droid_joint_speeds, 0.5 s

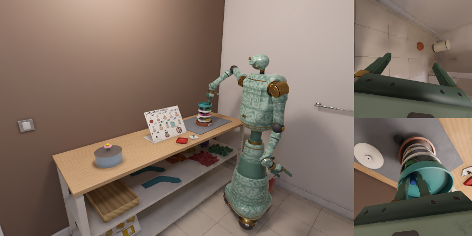R joints 28 114 -62 112 110 -43 16, 277 -566 1111, 25 -2 -97, 5 100 0, 25. L joints -14 -5 20 46 -4 -92 53, -78 326 689, -75 26 -60, -18 80 57, 110. Torso joints 506. Base. Camera 1066 1472 1621, -19 -93 -30, -98 20 0

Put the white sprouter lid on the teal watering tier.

[-0.05, 0.05, 0.18, -0.28, 0.30, -0.22, 0.19, 0.53, 0.00, 0.00, 0.00, 0.00, 0.00, 0.00, 0.00, 0.00, 0.000, 0.000, 0.000, 0.000]
